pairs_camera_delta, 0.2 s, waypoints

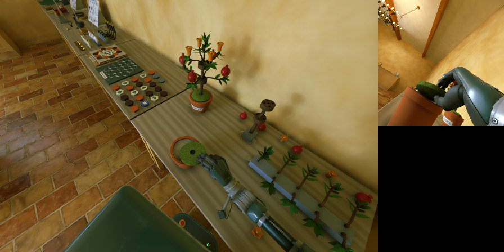R 51 145 587, -65 -35 68, -23 -76 -61, 14, tips 15 30 124, 24 59 125, 6 59 125, -10 40 61, -21 39 55. Base. Camera 1514, 0 -61 -79

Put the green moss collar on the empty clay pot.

position x=+0 y=-7 z=-11 grip=-14 thumb thumb_x=+2 thumb_y=+21 thumb_z=-7 index index_x=-1 index_y=-10 index_z=-3 middle middle_x=-1 middle_y=-11 middle_z=-5 ring ring_x=+0 ring_y=+0 ring_z=-3 little little_x=+0 little_y=+0 little_z=-2 | base forward=+0 left=+0 turn_left=+0.0
